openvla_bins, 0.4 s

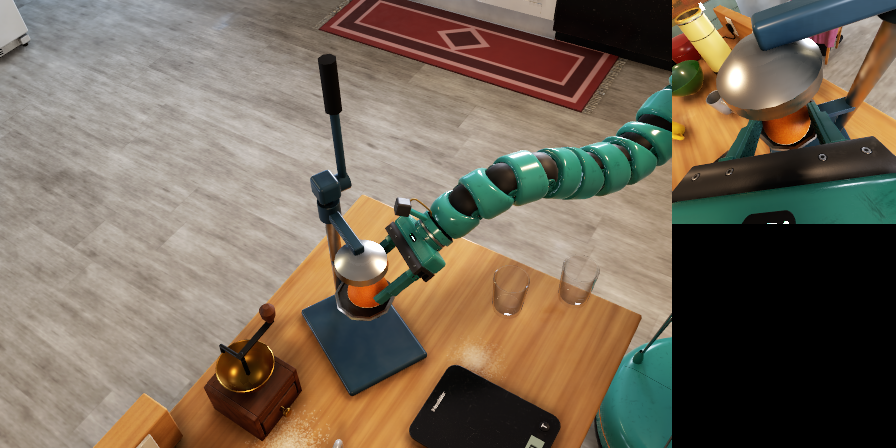R 65 100 1160, -73 64 25, -37 -67 64, 64. Camera 1142, -9 -66 -75

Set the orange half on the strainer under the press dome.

124 135 133 128 128 128 139
